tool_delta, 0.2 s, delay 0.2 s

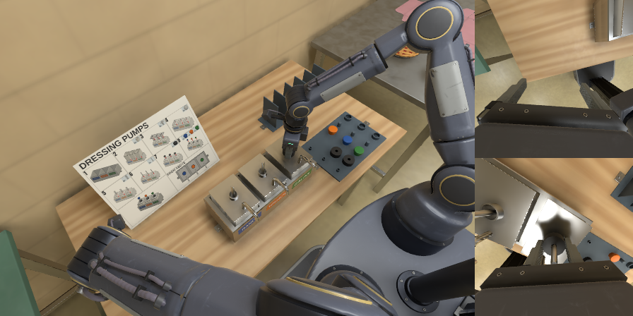R 142 745 523, 0 100 0, 26 0 97, 43. L -207 602 89, 0 100 0, 94 0 34, 110. Base. Camera 906, -4 83 55, 100 5 0

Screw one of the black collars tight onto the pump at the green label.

R500500501500500604487 L500500500 B500500500
